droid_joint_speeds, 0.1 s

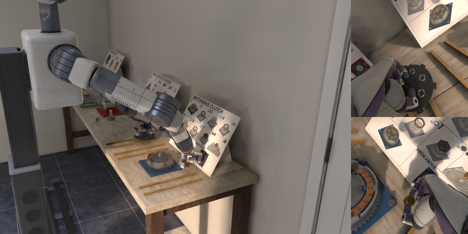R joints 63 36 -111 76 39 -16 57, 570 -152 800, -5 12 -99, 90 43 1, 11, tips 18 28 107, 18 64 108, 7 43 69, -10 40 61, -21 40 56. L joints 47 53 -91 92 18 -30 76, 516 251 808, -1 -13 -99, -100 10 0, 14, tips 17 -26 106, 18 -66 107, 7 -43 70, -10 -40 62, -21 -39 56. Torso joints 833. Base. Camera -127 -1387 1570, 43 84 -35, 89 -45 1

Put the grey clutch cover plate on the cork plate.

[0.35, 0.51, -0.15, 0.90, -0.31, -0.31, 0.39, 1.00, 0.000, 0.000, 0.000, 0.000, 0.000, 0.000, -0.002, 0.001, -0.019, 0.000, 0.000, -0.009, 0.007, 0.012, -0.006, 0.29, -0.22, -0.27, 0.32, -0.02, -0.30, 0.05, 1.00, 0.000, 0.000, 0.000, 0.000, 0.000, 0.000, 0.000, 0.000, -0.016, 0.001, 0.001, -0.016, -0.005, -0.001, -0.016, 0.005, 0.000, 0.000, 0.00]
